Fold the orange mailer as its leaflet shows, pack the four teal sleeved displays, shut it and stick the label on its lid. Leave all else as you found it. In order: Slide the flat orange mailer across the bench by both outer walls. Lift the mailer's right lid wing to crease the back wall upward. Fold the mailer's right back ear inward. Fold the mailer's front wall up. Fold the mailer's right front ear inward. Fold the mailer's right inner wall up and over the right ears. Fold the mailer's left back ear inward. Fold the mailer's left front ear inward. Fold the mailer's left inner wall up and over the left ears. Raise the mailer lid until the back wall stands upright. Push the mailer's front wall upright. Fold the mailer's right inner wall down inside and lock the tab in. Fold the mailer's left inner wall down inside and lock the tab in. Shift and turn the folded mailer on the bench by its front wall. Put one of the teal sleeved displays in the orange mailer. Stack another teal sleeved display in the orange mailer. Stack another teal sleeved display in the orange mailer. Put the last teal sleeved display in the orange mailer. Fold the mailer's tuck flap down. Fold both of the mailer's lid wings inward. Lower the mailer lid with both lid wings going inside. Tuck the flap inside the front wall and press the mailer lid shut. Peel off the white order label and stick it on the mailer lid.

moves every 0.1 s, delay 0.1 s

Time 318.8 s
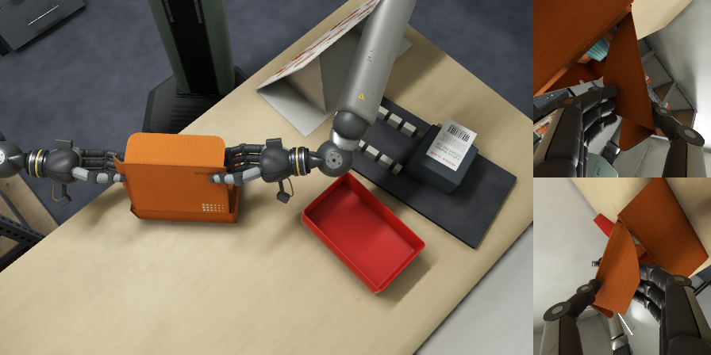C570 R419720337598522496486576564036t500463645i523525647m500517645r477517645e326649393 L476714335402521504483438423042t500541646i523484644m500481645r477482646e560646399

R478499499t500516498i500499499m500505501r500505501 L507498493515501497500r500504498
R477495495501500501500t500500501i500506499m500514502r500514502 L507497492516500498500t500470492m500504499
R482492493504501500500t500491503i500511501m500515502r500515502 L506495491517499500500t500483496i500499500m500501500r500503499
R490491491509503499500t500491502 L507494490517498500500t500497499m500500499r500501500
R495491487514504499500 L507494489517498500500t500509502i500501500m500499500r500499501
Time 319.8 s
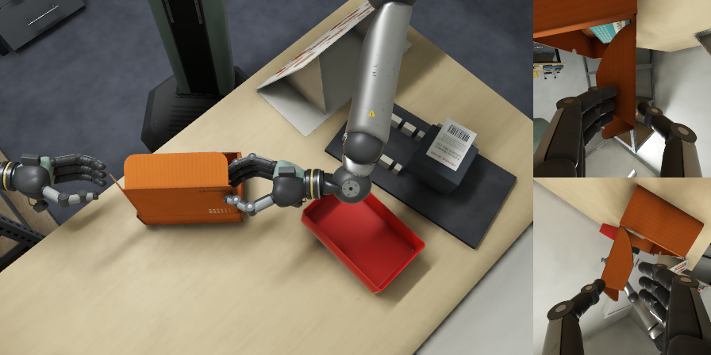C570 R409712324598519493498543590048t500466645i523532646m500532647r477532646e323650396 L484708322402518506492488401034t500533644i523483644m500481645r477481645e556648395

R498491486516505498500 L508496490508493501500i500497500m500497500
R498491486516504498500 L509497491506493500500t500502500m500496500
R499490486517505498500t500501500m500499500 L509497491505493500500t500500501m500497500
R503492488516506498500t500502500i500499500r500499500 L508498493505494500500t500499501i500495501m500496501r500496501
R508495491515506498500t500507499i500497500m500496500r500497500 L506499495504496500500t500498501i500491502m500493502r500493501
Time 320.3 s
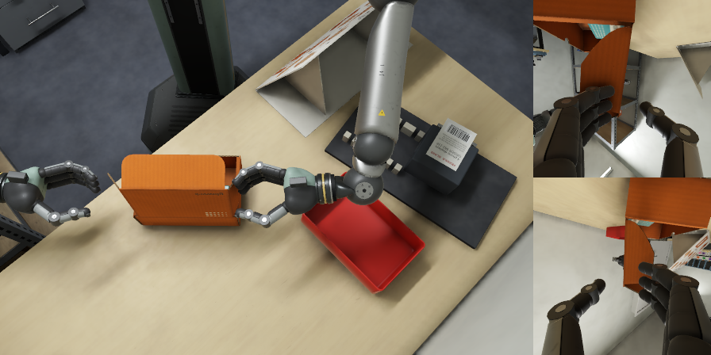C570 R408708317598517490507516598047t500467645i523532646m500532647r477532646e325652395 L488707317402518497503498400040t500535645i523480645m500477645r477477646e557650396

R510497495513505499500t500502500i500499500m500499500r500499500 L503498497502497500500t500497500i500491502r500493501
R509499498510505499500t500499500r500499500 Li500493501m500495501
R505499499505503500500t500498500
R501500501502501500500 Lm500498500
R500499501 Lr500499500
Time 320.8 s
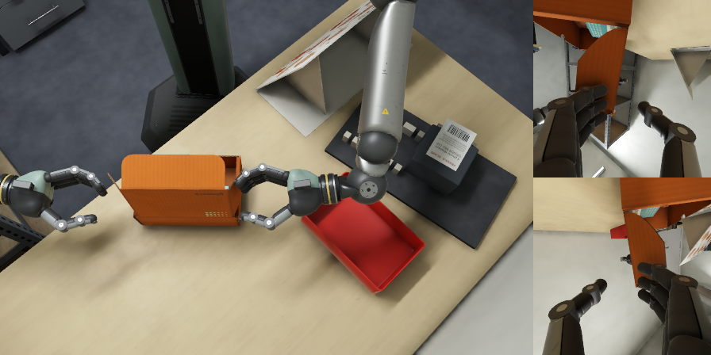C570 R412708314598517486514500599045t500468645i523531646m500531647r477531646e326653395 L489707316402518495505500400044t500532645i523470646m500470646r477470647e557650397

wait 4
R500500502
hold
hold
R500499501
hold
R500499502499500500500 L500500502499500500500
R502501505496499500500 L501501505496500500500
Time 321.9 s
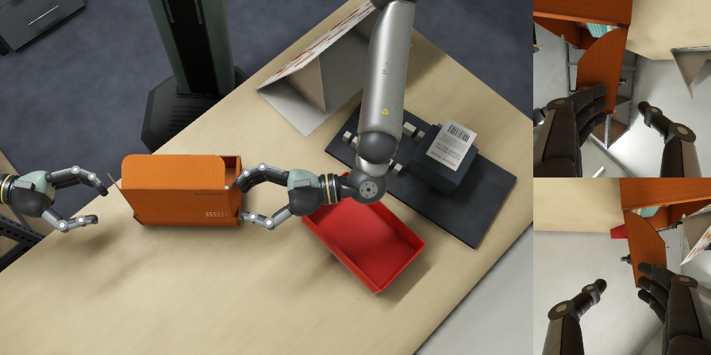C570 R413708314598517486514500599045t500468645i523531646m500531647r477531646e326653395 L489707316402518495505500400045t500532645i523470646m500470646r477470647e557650397

R505503508492498500500t500501500i500499500m500499500r500499500 L501501507493500500500
R508504510491497500500t500504500i500498500m500498500r500498500 L499502509491501500500t500496499i500502500m500502500r500502500
R510504510492495500500t500501500i500499500r500499500 L496503509491502500500t500499500i500501500m500501500r500501500
R511503509495494501500t500504500i500498500m500497500r500498500 L492502507495504500500t500496499i500502500m500502500r500502500
R512502507498494501500t500501500m500498500 L489501505499506499500t500499500
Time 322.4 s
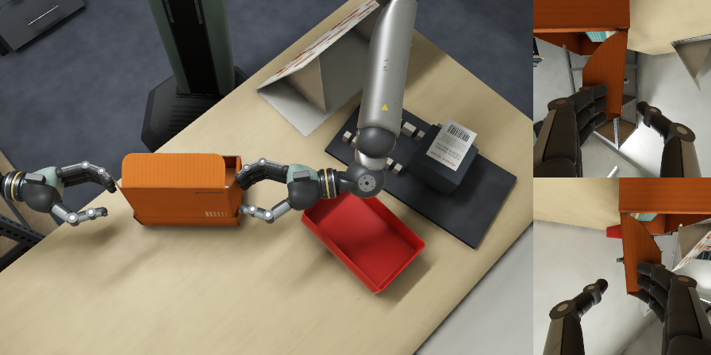C570 R417710319598517491507513599041t500470645i523529646m500529647r477529646e328654394 L488708320401516496502487401042t500530645i523471646m500471646r477471647e558651399

R512501506500493501500t500503500 L487501503500507499500t500497500
R513501505500493501500t500499500 L487501503500507499500t500494499i500503500m500503500r500504500
R514501504500493501500t500499500 L487501501500508499500t500500501i500501500m500501500r500501500
R515501503500492501500t500501500i500498500m500498500r500499501 L488501501499508498500t500499500i500501500m500502500r500502500
R513501505497492501500t500503500i500499500r500500501 L489501504497507498500t500499500m500501500
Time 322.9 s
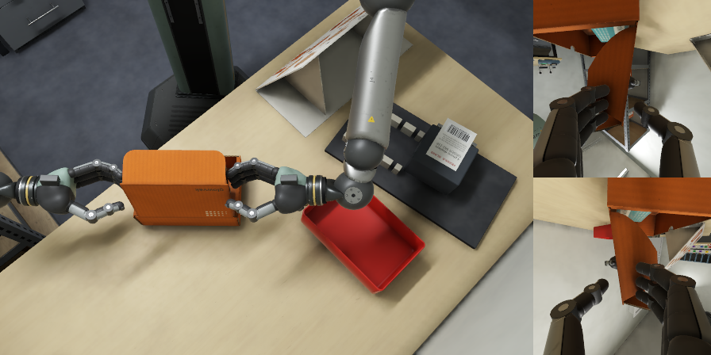C570 R424711321598518505493513599039t500471645i523528646m500527647r477527646e336654389 L482709321402518510488486402037t500527645i523473646m500472646r477472647e552649391

R511502507495493502500t500509498i500496499m500496499r500497500 L492502507495506499500t500495499i500502500m500503500r500503500
R507501508494496502500t500509498m500496499 L495502508494505499500t500495499
R503500508494498501500t500499500i500499500m500501500r500499500 L497501507494503499500t500501500i500501500m500501500r500501500
Rm500502500
Ri500501501
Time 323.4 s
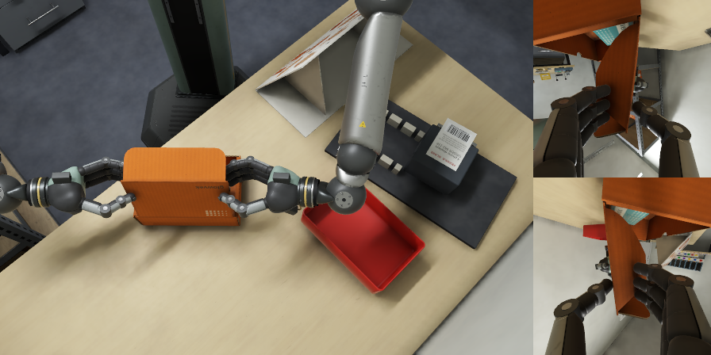C570 R428712324597521510485522596032t500475644i523525646m500525646r477525646e338652387 L480710324403520515480478404033t500525644i523475646m500474646r477475646e551647390

R499499501500500500500t500497501 Lt500502501
Lr500499501
Rr500500501
hold
R500501504496500500500 L499501505496500500500m500500501
R500502508492500500500 L499503509492500500500
